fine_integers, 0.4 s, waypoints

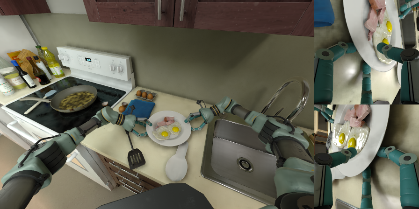R 532 -342 83, 11 83 -55, -8 -54 -84, 43, tips 0 -30 146, 26 15 147, -26 15 147. L 567 -91 84, -12 -83 -54, -8 -54 84, 44, tips 0 30 147, 25 -15 146, -26 -15 147. Base. Head -15 40. Camera 109 -25 652, 74 -20 -65, -27 -96 0
53154,-34178,8322,-21447,1491,-777,4346,0,-2966,14649,2579,1484,14667,-2577,1492,14663,56717,-9100,8383,21381,-1499,-801,4370,0,3018,14703,2539,-1487,14611,-2596,-1495,14672,0,0,0,-2698,6976

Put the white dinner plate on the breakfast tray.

53372,-32748,8153,-21447,1498,-784,4360,0,-2997,14648,2537,1442,14660,-2643,1504,14651,56481,-10515,8180,21396,-1498,-789,4420,0,3013,14717,2572,-1498,14621,-2603,-1486,14637,-1,17,0,-2698,6965
